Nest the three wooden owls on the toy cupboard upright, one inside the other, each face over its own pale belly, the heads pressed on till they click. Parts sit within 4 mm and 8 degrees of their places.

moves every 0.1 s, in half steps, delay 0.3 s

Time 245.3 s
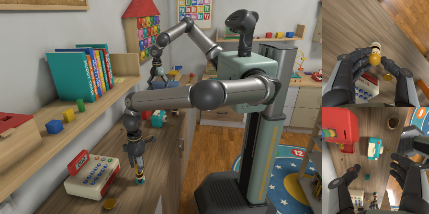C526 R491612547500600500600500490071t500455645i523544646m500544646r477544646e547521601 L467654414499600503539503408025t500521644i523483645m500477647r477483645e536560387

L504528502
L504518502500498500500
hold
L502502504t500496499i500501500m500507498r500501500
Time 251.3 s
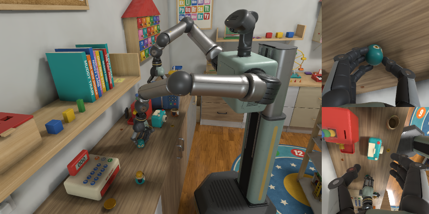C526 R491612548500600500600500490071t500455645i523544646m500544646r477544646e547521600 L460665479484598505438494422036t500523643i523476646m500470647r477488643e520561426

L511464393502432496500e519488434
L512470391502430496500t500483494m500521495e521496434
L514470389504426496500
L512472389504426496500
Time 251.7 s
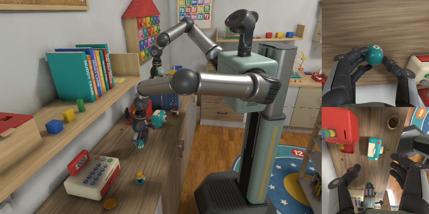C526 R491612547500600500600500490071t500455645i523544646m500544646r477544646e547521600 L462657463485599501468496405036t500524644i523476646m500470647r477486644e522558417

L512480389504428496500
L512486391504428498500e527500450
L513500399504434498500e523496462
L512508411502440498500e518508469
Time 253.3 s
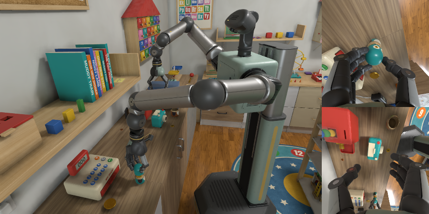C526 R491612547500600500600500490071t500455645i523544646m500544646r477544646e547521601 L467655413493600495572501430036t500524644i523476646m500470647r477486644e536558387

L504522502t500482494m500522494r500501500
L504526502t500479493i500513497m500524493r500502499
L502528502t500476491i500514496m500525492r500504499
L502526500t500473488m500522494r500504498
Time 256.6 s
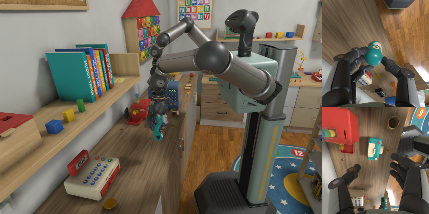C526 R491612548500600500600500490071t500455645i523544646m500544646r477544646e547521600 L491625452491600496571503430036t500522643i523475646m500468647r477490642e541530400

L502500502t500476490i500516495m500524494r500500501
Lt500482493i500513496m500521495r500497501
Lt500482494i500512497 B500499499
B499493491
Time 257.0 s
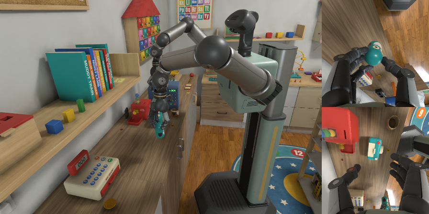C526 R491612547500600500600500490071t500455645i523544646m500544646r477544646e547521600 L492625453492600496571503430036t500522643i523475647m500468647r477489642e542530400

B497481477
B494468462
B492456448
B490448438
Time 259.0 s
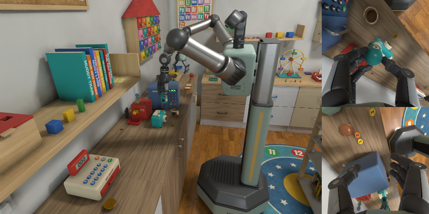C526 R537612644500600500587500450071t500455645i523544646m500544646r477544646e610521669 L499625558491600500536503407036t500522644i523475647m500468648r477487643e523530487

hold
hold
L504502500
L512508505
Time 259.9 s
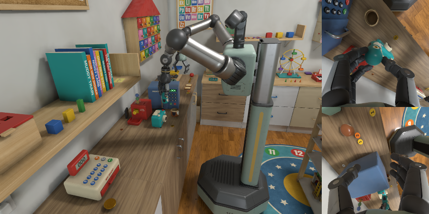C526 R537612644500600500587500450071t500455645i523544646m500544646r477544646e610521669 L502628560491600500537503407036t500522644i523475647m500468648r477487643e521531491

L546550529
L531534516t500478491i500513497m500522495r500502500
L517516507t500479492m500521495r500501500
Lt500481493i500512497m500520495
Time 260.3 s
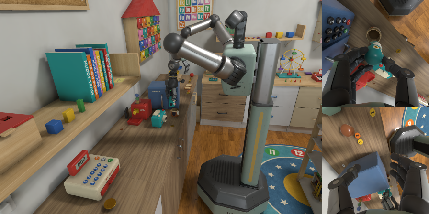C526 R537612644500600500587500450071t500455645i523544646m500544646r477544646e610521669 L515641569490600499535503407036t500522644i523475647m500468648r477487643e518537503

Lt500482493r500499500
hold
hold
hold
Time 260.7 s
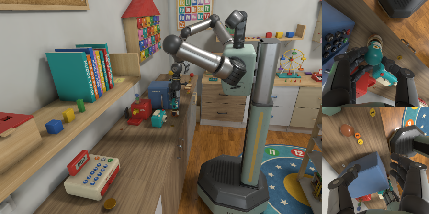C526 R537612644500600500587500450071t500455645i523544646m500544646r477544646e610521669 L518644571491600500536503407036t500522644i523475647m500468648r477487643e518538505

L502502496
hold
L502502496
hold
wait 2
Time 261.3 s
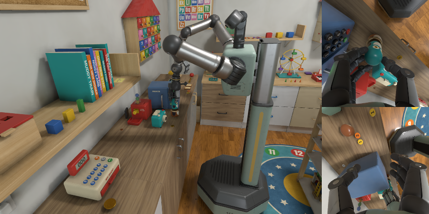C526 R537612644500600500587500450071t500455645i523544646m500544646r477544646e610521669 L517644571491600500536503407036t500522644i523475647m500468648r477487643e518538505

L502506498
L500512500
L500522500500498500500
L500532500
L502538500500498502500
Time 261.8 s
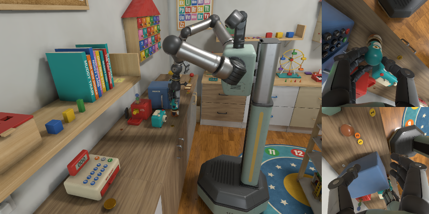C526 R537612644500600500587500450071t500455645i523544646m500544646r477544646e610521669 L517645571491600500536503407036t500522644i523475647m500468648r477487643e518538505

L504538498
L504536498
L502534498500500500500
L502526498
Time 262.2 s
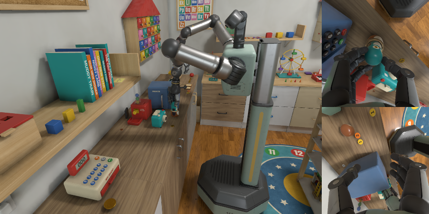C526 R537612644500600500587500450071t500455645i523544646m500544646r477544646e610521669 L517653571490599499537503407036t500522644i523475647m500468648r477487643e516544507

L502516498
L504508498e499508510
Lt500486495i500509498m500516497
L502504498t500495498i500503499m500505499
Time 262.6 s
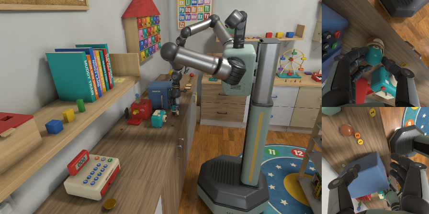C526 R537612644500600500587500450071t500455645i523544646m500544646r477544646e610521669 L517658571490600499537503407036t500522644i523475647m500468648r477487643e514547509

R502502498 L502506498t500501500i500499500m500499500
Lr500499500
Lt500501500i500499500r500498500
Li500499500m500499500
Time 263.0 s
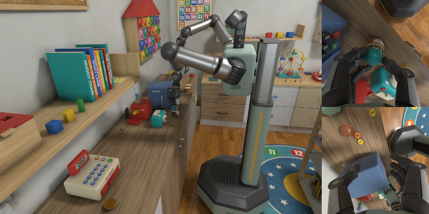C526 R537612644500600500587500450071t500455645i523544646m500544646r477544646e610521669 L517659571490599499537503407038t500523644i523474647m500467648r477487643e515547509

Lt500503500i500497500m500497500r500496501
Lt500508501i500494500m500494500r500487502
Lt500513500i500491499m500493499r500478502
Lt500510500i500494499m500496499r500483502
Lt500506500i500498499m500500499r500491501
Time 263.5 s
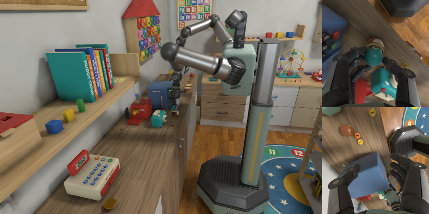C526 R537612644500600500587500450071t500455645i523544646m500544646r477544646e610521669 L517659571490599499537503407043t500526644i523471647m500464648r477484644e514547509

R502502500 L504498498m500503499
R497510508 L504490498m500503500r500499501
R487522521500502500500 L502480498i500500501m500503500
R475542542500504500500e453542513 L497464490500498500500m500503500
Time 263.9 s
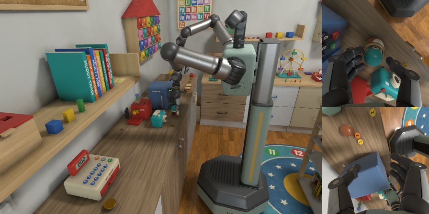C526 R537612644500600500587500450071t500455645i523544646m500544646r477544646e610521669 L517659571490599499537503407058t500535644i523465646m500460647r477466646e514547509

R464562561500504500500e443556518 L494452474500494498500m500503500
R457580573500504500500e437568518 L484450449500484498500
R455588577502506502500e433570513 L474454422500476496500
R455594577502506502500e433580511 L467464396502470496500
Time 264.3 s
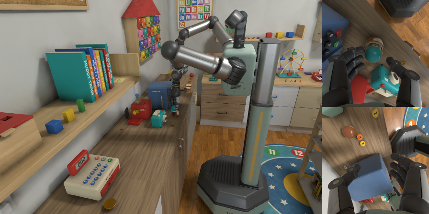C526 R533619651500600499586500449071t500455645i523544646m500544646r477544646e605528673 L516653569490599499538503408055t500536644i523465647m500464647r477465647e516542505

R455594575502506502500e430584505 L461472378502464496500
R461592567502506502500e434586501 L459482373502462494500
R468580558502504502500e437574492 L457486375502464494500
R479562542e447562490 L457492375502464496500
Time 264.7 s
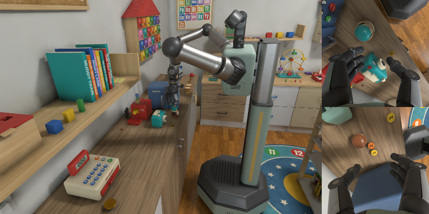C526 R523638669500600499584499446071t500454645i523544646m500544646r477544646e595543677 L510643551493600499555503417053t500536645i523465647m500465647r477465647e518539481

R486538523500502502500e457546487 L459498377502462496500
R497518508e469532488 L464504382502464496500
L467508398502470498500
R504500500 L475508426500478498500
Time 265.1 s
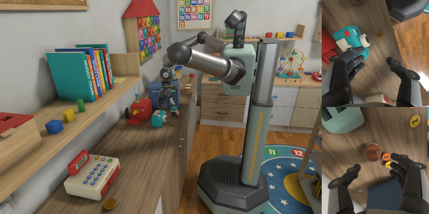C526 R516654680500600500583499444071t500454645i523544646m500544646r477544646e589555678 L500641524497600499576501435053t500536645i523465647m500465647r477465647e527544454

L487508455498486500500
L495504480498494500500
hold
L502500500
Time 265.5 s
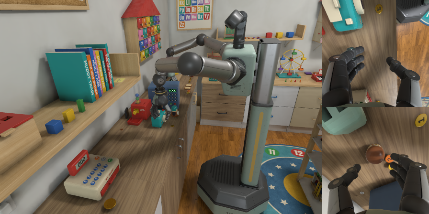C526 R515655681500600500582500443071t500454645i523544646m500544646r477544646e589556678 L493642504500600501588500452053t500536645i523465647m500465647r477465647e533550442

hold
hold
hold
L504500502
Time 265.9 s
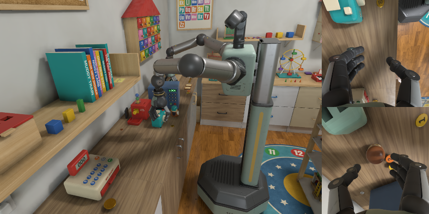C526 R515655681500600500582500443071t500454645i523544646m500544646r477544646e589556678 L492643503500600500588500453053t500536645i523465647m500465647r477465647e533551442

R506502498
hold
hold
hold
R506506502500504500500t500501500i500499500m500499500r500499500
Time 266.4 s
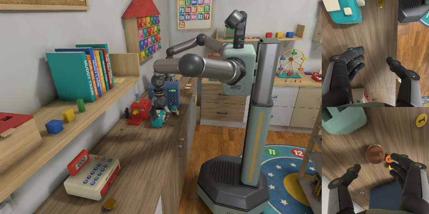C526 R515655681500600500582500443071t500454645i523544646m500544646r477544646e589556678 L492643503500600500588500453053t500536645i523465647m500465647r477465647e533550442

R508514503500506500500t500505500i500497500m500497500r500497500
R510524505500510500500t500501500i500498500m500498500r500498500
R511532507500512500500t500504500i500498500m500498500r500498500
R508536505500508500500t500514499i500492500m500492500r500492500
R506536504500504500500t500503500i500497500m500497500r500497500
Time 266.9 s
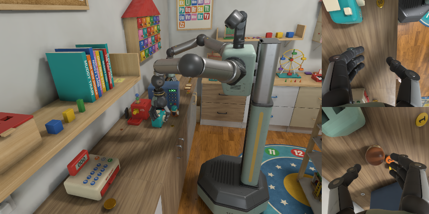C526 R516658682500600500580500439067t500457645i523542646m500542646r477542646e589558679 L492643503500600500588500453053t500536645i523465647m500465647r477465647e533550442

R506530500t500504500i500495500m500495500r500495500
R504520500t500503500i500495500m500495500r500495500
R504510500t500505500e477526490
Rt500501500i500495500m500500501r500495500e477526490
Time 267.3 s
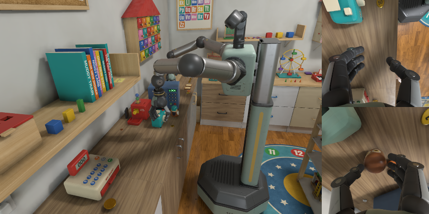C526 R517665683500600500577500436057t500463645i523537646m500537646r477537646e589562680 L492643503500600500588500453053t500536645i523465647m500465647r477465647e533550442

R506504500i500495500m500501500r500495500
Rt500499500i500495500r500495500
R504504498i500495500r500495500
Ri500499500r500495500
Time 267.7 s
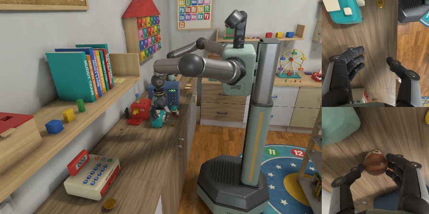C526 R517666683500600500577500436055t500464645i523533646m500537647r477533646e589564680 L492643503500600500588500453053t500536645i523465647m500465647r477465647e533550442

Ri500501500r500495500
Rt500508499i500496500m500496500r500497500
Rt500521496i500490498m500490499r500492498
Rt500531490i500484496m500484497r500486496
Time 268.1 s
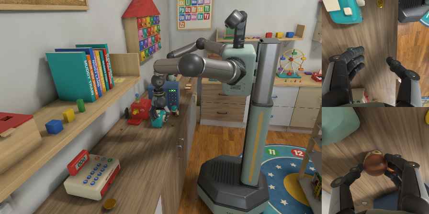C526 R517666683500600500577500436057t500462645i523530647m500537647r477527647e589564680 L492643503500600500588500453053t500536645i523465647m500465647r477465647e533550442

Rt500532489i500484495m500484497r500484495
Rt500532489i500482495m500481496r500482495
R504500500
R504492498
R506478496500502500500
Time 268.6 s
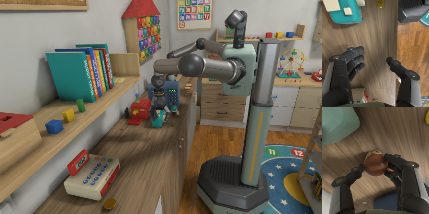C526 R517666683500600500577500436052t500466644i523528646m500536647r477527647e589564680 L492643503500600500588500453053t500536645i523465647m500465647r477465647e533550442

R505454484500506500500
R504430470500512500500
R505410456500518500500
R506396441500522500500e484444473
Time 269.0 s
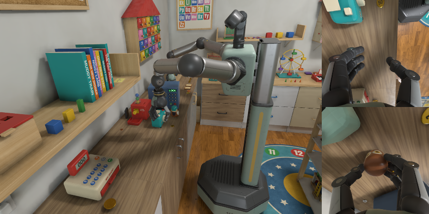C526 R517661681500600500576500435052t500466644i523528646m500536646r477527647e590562680 L492643503500600500588500453053t500536645i523465647m500465647r477465647e533550442

R505392433500524500500e481424461
R505390431500524498500e479418451
R505392431498526498500e478420445
R505394429498526498500e480426443
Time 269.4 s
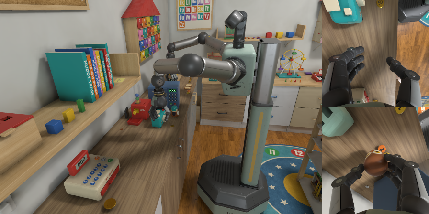C526 R517643672499600500567501425052t500466644i523528646m500536646r477527647e592554679 L492643503500600500588500453053t500536645i523465647m500465647r477465647e533550442

R505406423498528498500e480434439
R506418413498534500500e477438433
R505442399500540500500e472454438
R506466385498544500500e460474445 L504500500
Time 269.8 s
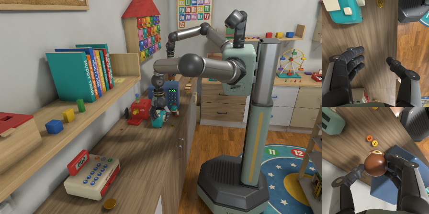C526 R517617654500600500548500412052t500466644i523528646m500536646r477527647e593531668 L492643503500600500588500453053t500536645i523465647m500465647r477465647e533550442

R505488377498546498500e454486445
R505498375498548498500e448494444
R505502371498550500500e446498442
R505502371498552500500e447496434
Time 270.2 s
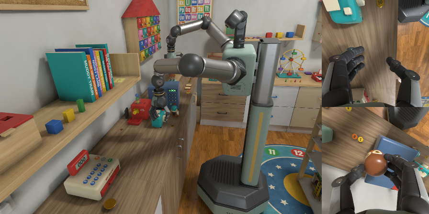C526 R517607630500600500518500402052t500466644i523528646m500536646r477527647e590522658 L492643503500600500588500453053t500536645i523465647m500465647r477465647e533550442

R505506373496550500500e445504432
R505512375496550500500e441516434
R506532387498546500500
R503554404498540502500
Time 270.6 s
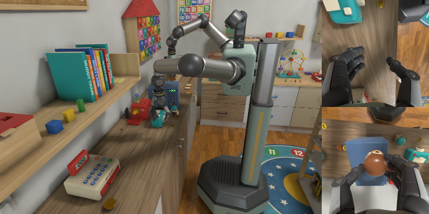C526 R517608602499600500481500402052t500466644i523528646m500536646r477527647e582519645 L492643503500600500588500453053t500536645i523465647m500465647r477465647e533550442

R503582424498532502500
R504602444498524500500
R505608460498516500500e444568474
R504600472498512500500e454562477
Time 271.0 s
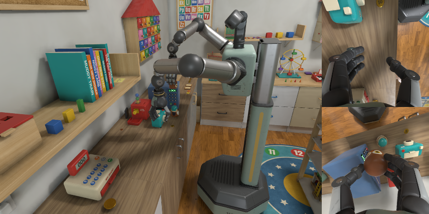C526 R517616582499600500455499411052t500466644i523528646m500536646r477527647e573524637 L492643503500600500588500453053t500536645i523465647m500465647r477465647e533550442

R505574484
R503546492500504502500
R504522498
hold
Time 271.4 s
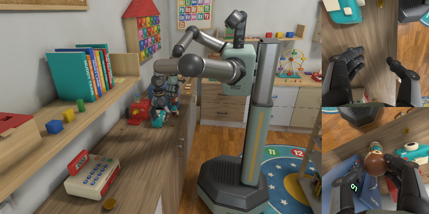C526 R517639573499600499445499417052t500466644i523528646m500536646r477527647e561538630 L492643503500600500588500453053t500536645i523465647m500465647r477465647e533550442

hold
hold
hold
hold
R504500502
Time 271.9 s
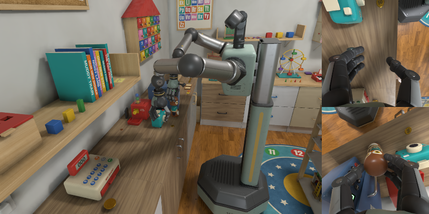C526 R517642573498600500444499417052t500466644i523528646m500536646r477527647e560540630 L492643503500600500588500453053t500536645i523465647m500465647r477465647e533550442

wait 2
R502502502
hold
R504502502
R508508499500496500500
R510516499500494500500
R508528499
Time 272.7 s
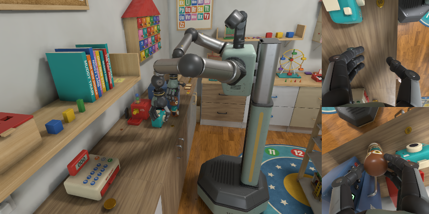C526 R517642573498600500444499417052t500466644i523528646m500536646r477527647e560540630 L492643503500600500588500453053t500536645i523465647m500465647r477465647e533550442

R506538500500496500500
R506540500
R504538502
R504532502
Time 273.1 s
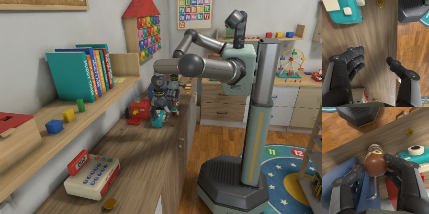C526 R518646573499600500446499416052t500466644i523528646m500536646r477527647e559542630 L492643503500600500588500453053t500536645i523465647m500465647r477465647e533550442

R504526502
R504522500
R504524500
R502524502
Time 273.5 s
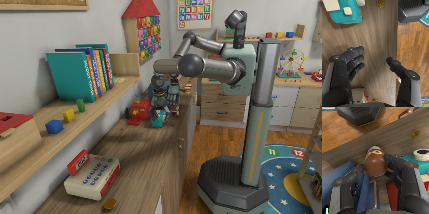C526 R519654573499600500447499415052t500466644i523528646m500536646r477527647e556547630 L492643503500600500588500453053t500536645i523465647m500465647r477465647e533550442

R504522502e493514492
R504522502
hold
R504516502498500498500
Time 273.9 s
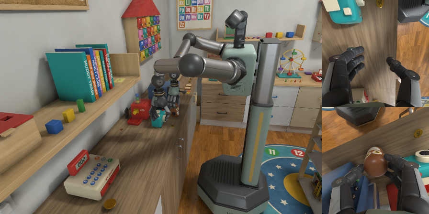C526 R518656572499600500447499415052t500466644i523528646m500536646r477527646e556548629 L493643503500600500588500453053t500536645i523465647m500465647r477465647e532550442

R504510502
R504500502
R504488502
R504484502
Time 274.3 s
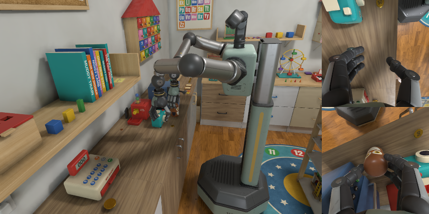C526 R518656572499600500447500415052t500466644i523528646m500536646r477527646e556547629 L492643503500600500588500453053t500536645i523465647m500465647r477465647e532550442

R506482500
hold
hold
R502500502
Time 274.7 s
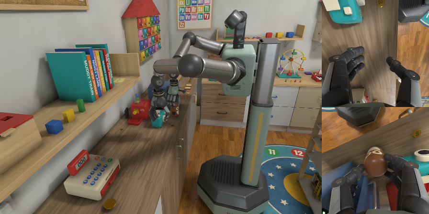C526 R518653573499600499447499415052t500466644i523528646m500536646r477527647e557546629 L492643503500600500588500453053t500536645i523465647m500465647r477465647e533550442

hold
hold
hold
R504506500
